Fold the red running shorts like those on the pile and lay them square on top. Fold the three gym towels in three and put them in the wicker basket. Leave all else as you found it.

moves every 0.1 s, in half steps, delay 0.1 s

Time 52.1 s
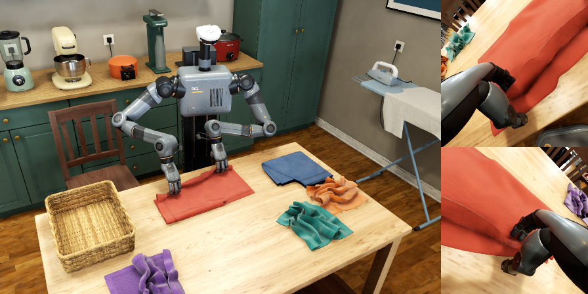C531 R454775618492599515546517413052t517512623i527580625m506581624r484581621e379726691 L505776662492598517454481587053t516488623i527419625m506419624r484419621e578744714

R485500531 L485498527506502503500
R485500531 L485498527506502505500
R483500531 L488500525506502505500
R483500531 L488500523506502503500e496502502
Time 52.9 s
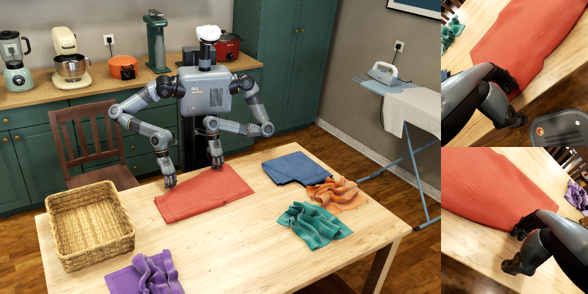C531 R447774630492599515546517413052t517512623i527580625m506581624r484581621e372721704 L500776673488596525458472586053t516488623i527419625m506419624r484419621e575746717

R495500512 L495500508
R497500506 L498500502502500502500
hold
hold
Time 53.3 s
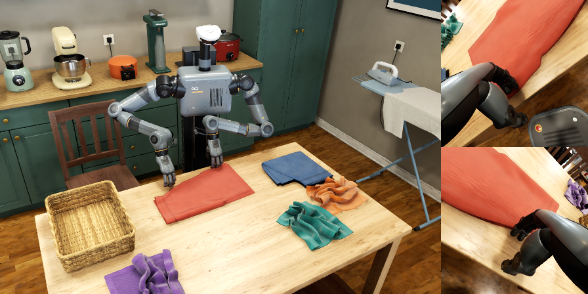C531 R446774632492599515546517413052t517512623i527580625m506581624r484581621e371719706 L499776674487596526458471586053t516488623i527419625m506419624r484419621e575746718

hold
R500492500500502500500t500495500i501506500m500505500r499506500 L502490496500502498500t500506500i501495500m500494500r499494500
R502480500500504500500t500491500i501510500m500509500r499510500 L505478490498504498500t500509500i501491500m500491500r499491500
R506468501498506500500 L506464482496508500500r499492500
R508462499496506500500 L508458477496508500500
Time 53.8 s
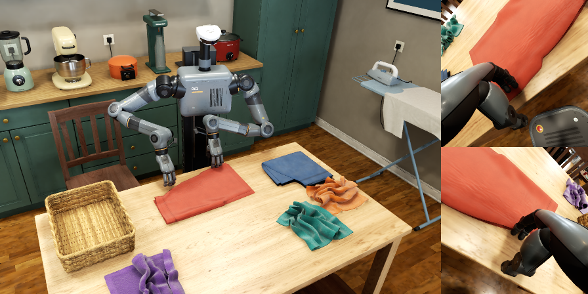C531 R446773632492599515545517412061t517508624i527586625m506586624r484586621e371719706 L499773673488596526459471587062t516493624i527414625m506414624r484414621e575746717

R508466499498506500500r500501500e506514503 L510464477496508498500
R508474501498506498500e521536512 L508472479496506498500
R510478499496504498500e553580531 L508478481498506498500
R510480499498504500500e604626550 L506480480498506500500
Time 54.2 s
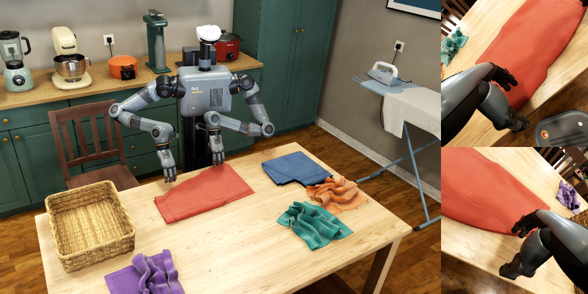C531 R448766632494599513541515410071t517503623i528590625m506590624r484591621e373722707 L501766668490597524464474590070t516497624i528410625m506410624r484410621e575745712

R510484503500508500500e636630553 L508480475496510500500
R515486507500516500500e629596538 L513482463494518499500
R520486506498522502500e604562522 L517484451492524499500
R522486502496526504500e579540511 L515486447492526501500
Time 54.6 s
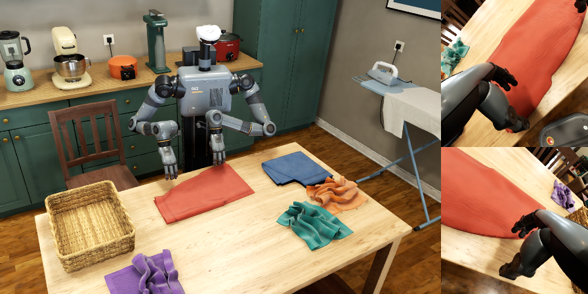C531 R450762633496599512534513407071t517503623i528590625m506590624r484590621e397746717 L503762662493597522472477593070t516497624i528410625m506410624r484410621e577742709

R522488502496526502500e558526503 L513486445492526501500
R522488504496526502500e538516500 L513486445492528501500
R524488504496526502500 L514486441492528501500
R526490504494524501500 L514490439492526501500
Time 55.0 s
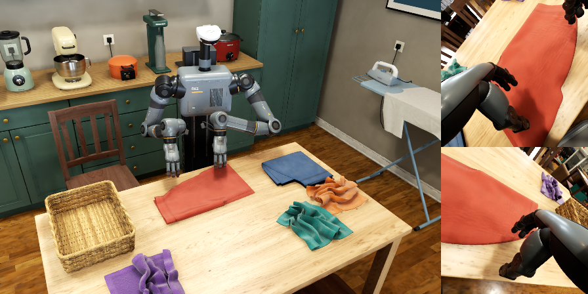C531 R454759633497599510515510402071t517503623i528590625m506590624r484590621e410752718 L506759650496598518491482598070t516497624i528410625m506410624r484410621e583736705

R528492505496524500500 L514490439492526501500e522472482
R529492507496526500500 L512492437492526501500e520470482
R531492507496526502500 L512492433492526501500
R531492507496526502500 L512492431492526501500
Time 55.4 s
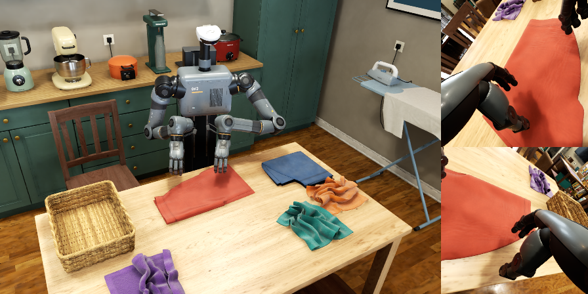C531 R460757634499600507496507400071t517503623i528590625m506590624r484590621e416754716 L509757637499599513511487599070t516497624i528410625m506410624r484410621e587730701

R531494507496524500500 L513494429492526501500
R533496507496524500500 L511494427492526501500
R535496509496526500500 L511494425492528501500
R539496510494526501500 L511496423492528501500
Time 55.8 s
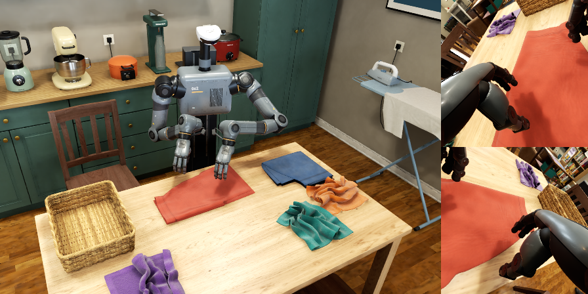C531 R466756635500600504477504403071t517503623i528590625m506590624r484590621e423756714 L512756621500600508530493595070t516497624i528410625m506410624r484410621e588725696

R537498508496524502500 L511498427492524501500
R531498507498520500500 L508498436492520501500
R526500506498516500500 L505498446494516499500
R520500506498512500500 L504498460496512500500
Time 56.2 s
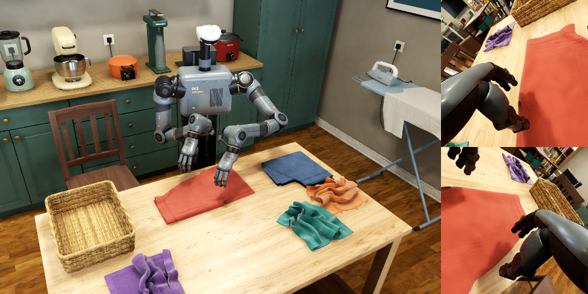C531 R474755637500600501460501408071t517503623i528590625m506590624r484590621e431756712 L514755605500600502547498588071t516497624i528410625m506410624r484410621e587721690

R514500503498508500500 L502500474496508500500
hold
hold
hold
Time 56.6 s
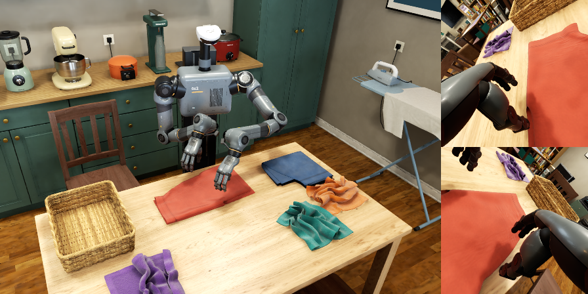C531 R477755638500600500454500411071t517503623i528590625m506590624r484590621e435756711 L514755599500600500553500585071t516497624i528410625m506410624r484410621e585719687

hold
hold
R502500500 L504500500 B500500499
R502500500500498500500 B500500497
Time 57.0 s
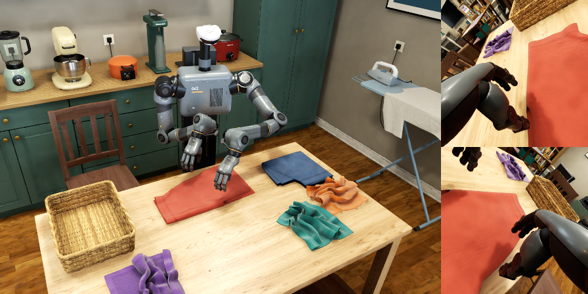C531 R477755638500600500454500411071t517503623i528590625m506590624r484590621e434756711 L514755599500600500553500585071t516497624i528410625m506410624r484410621e585719687

R504500500 L504500500 B500500494
R504500500 L506500503 B500500491
R506498499500498500500 L510500503500498500500 B500500489
R510498499 L514500503500496500500 B500500487
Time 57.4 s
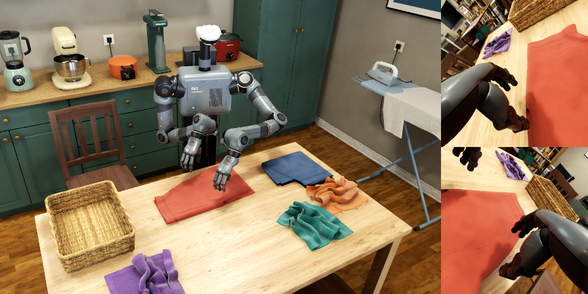C531 R476755638500600500453500412071t517503623i528590625m506590624r484590621e434756712 L513755599500600500554500584071t516497624i528410625m506410624r484410621e585719687

R514500499500496500500e501500490 L520500504500496500500 B500500485
R518500500500494500500e501500490 L524500504500496500500 B500500483
R520500498500494500500e505500490 L526500506500494500500 B500500482
R522500498500494500500 L531500507500494500500 B500500480
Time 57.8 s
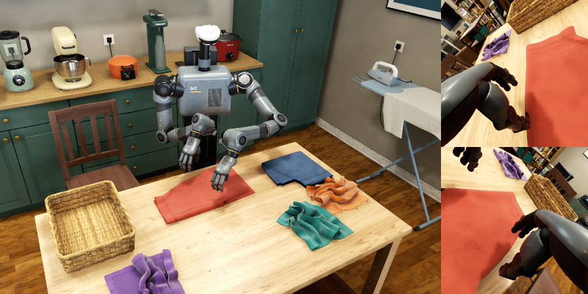C531 R475755638500600500452500412071t517503623i528590625m506590624r484590621e434756712 L511755599500600500555500583071t516497624i528410625m506410624r484410621e585719685

R524500498500494498500 L535500507502492500500 B500500479
R526500498500492498500 L537498508502492500500 B500500478
R528500499500492500500 L539500508500492500500 B500500477
R530500499500492500500 L541500508500492500500 B500500476
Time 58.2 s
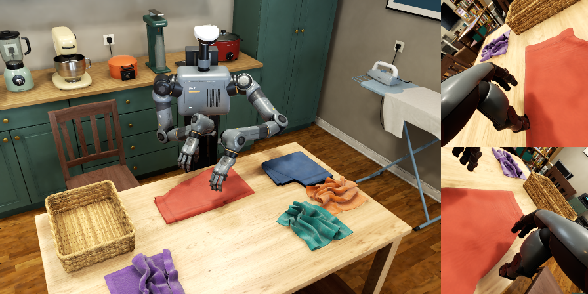C531 R473755638500600500451500413071t517503623i528590625m506590624r484590621e434756713 L509755598500600500556500583071t516497624i528410625m506410624r484410621e585719682

R532500497500492500500 L543500508500492500500 B500500476
R534500497500490500500 L545500510500490500500 B500500476
R534498497500490500500 L547500508500490500500 B500500477
R534500497500490500500 L547500510500492500500e530488525 B500500477
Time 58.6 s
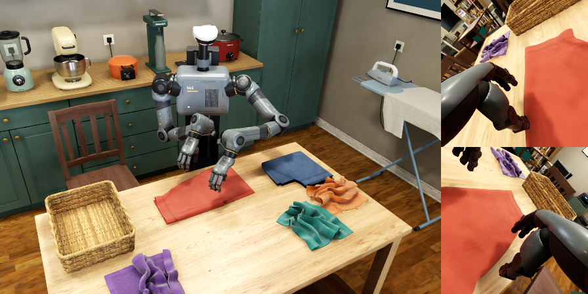C531 R473755638500600500451500413071t517503623i528590625m506590624r484590621e435756715 L509755598500600500556500583071t516497624i528410625m506410624r484410621e587719680

R534500497500490500500 L545500510500492500500 B500500477
R532500499500492500500 L543498508500490500500 B500500477
R530500499500492500500 L543500508500490500500 B500500479
R530500497500492498500 L543500508500492500500 B500500481
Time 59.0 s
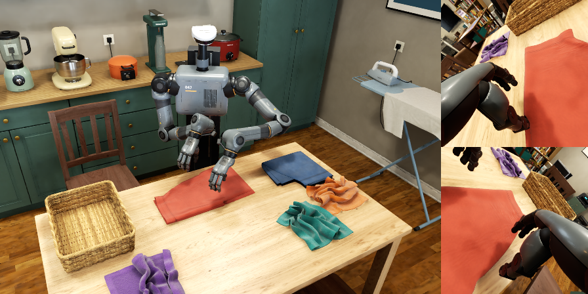C531 R473755638500600500451500413071t517503623i528590625m506590624r484590621e436755716 L509755598500600500556500583071t516497624i528410625m506410624r484410621e589717679

R530500497500492498500 L541500508500492500500 B500500482
R528498499500492500500 L539500508500492500500 B500500483
R524500498500492500500e501498488 L535500507500492498500 B500500485
R522500498500492500500 L531502507502494498500 B500500488
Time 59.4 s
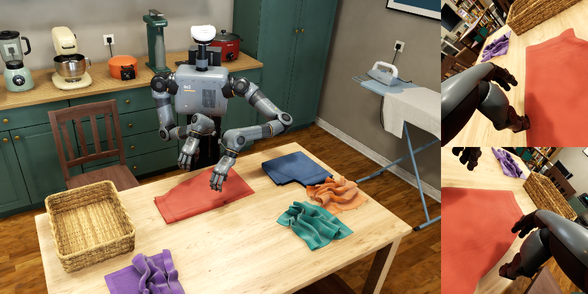C531 R474755638500600500451500413071t517503623i528590625m506590624r484590621e437755717 L510755598500600500556501583071t516497624i528410625m506410624r484410621e591715679

R522500498500494500500 L530500505500494500500 B500500490
R520498500500496500500 L526500504 B500500492
R516500499500496500500 L522500504500496500500 B500500494
R510500499 L516500503 B500500496
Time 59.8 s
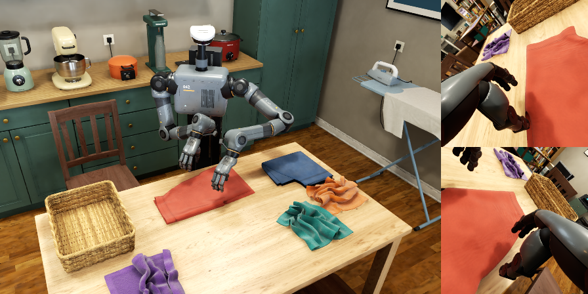C531 R475755638500600500453500412071t517503623i528590625m506590624r484590621e437754716 L512755599500600500555500583071t516497624i528410625m506410624r484410621e592714679

R508500499498498500500 L512500503500496500500
R508500501498498500500 L510500503
R506500501500498500500 L510500503
hold
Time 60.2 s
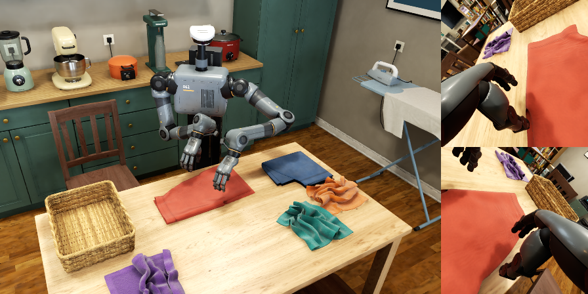C531 R477755638500600500454500411071t517503623i528590625m506590624r484590621e437754716 L514755599500600500554500584071t516497624i528410625m506410624r484410621e593713680

hold
R500500500 L500500500
hold
hold
hold
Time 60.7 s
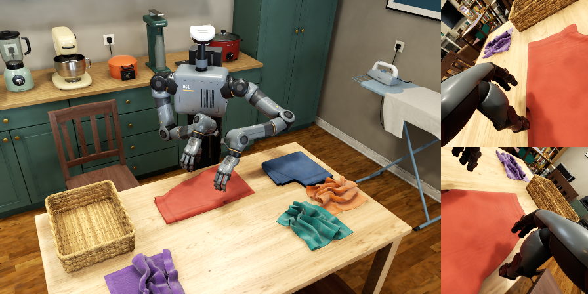C531 R477755638500600500454500411071t517503623i528590625m506590624r484590621e437754716 L514755599500600500554500584071t516497624i528410625m506410624r484410621e594712681

R500500496 L502500496 B499500499
R501500490 L503500490 B496500497
R501500486 L501500486 B493500495
R499500488 L499498490 B492500494
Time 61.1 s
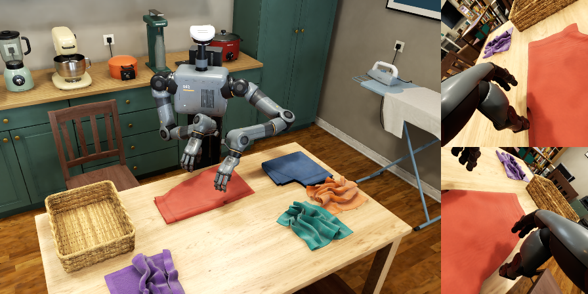C531 R477755637500600500454500411071t517503623i528590625m506590624r484590621e438754716 L514755599500600500554500584071t516497624i528410625m506410624r484410621e594712681

R499498492 L499498494 B494500495
R500498496500498500500 L500500498500498500500
R504500496 L506502499
R506502499 L508502499500498500500
